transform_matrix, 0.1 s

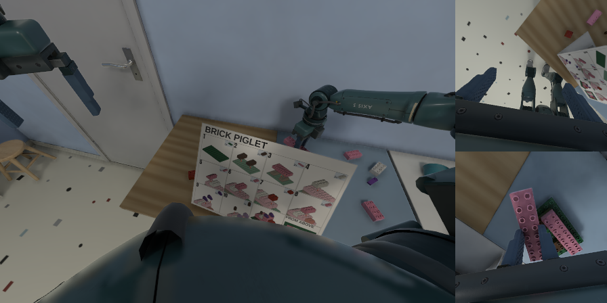R 465 -409 869, 1 0 -100, 33 -94 0, 25. L 407 199 1186, 0 0 -100, 0 -100 0, 110. Base. Head -15 50. Camera 104 -20 1366, 62 -17 -77, -26 -97 0
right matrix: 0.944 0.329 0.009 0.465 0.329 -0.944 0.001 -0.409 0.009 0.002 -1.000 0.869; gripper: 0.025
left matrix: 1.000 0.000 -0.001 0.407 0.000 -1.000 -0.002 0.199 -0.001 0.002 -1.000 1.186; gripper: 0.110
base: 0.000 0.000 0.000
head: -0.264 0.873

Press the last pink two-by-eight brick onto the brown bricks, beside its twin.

right matrix: 0.877 0.480 0.009 0.444 0.480 -0.877 0.002 -0.431 0.009 0.002 -1.000 0.872; gripper: 0.000
left matrix: 1.000 0.000 0.000 0.407 0.000 -1.000 -0.002 0.199 0.000 0.002 -1.000 1.186
head: -0.261 0.870
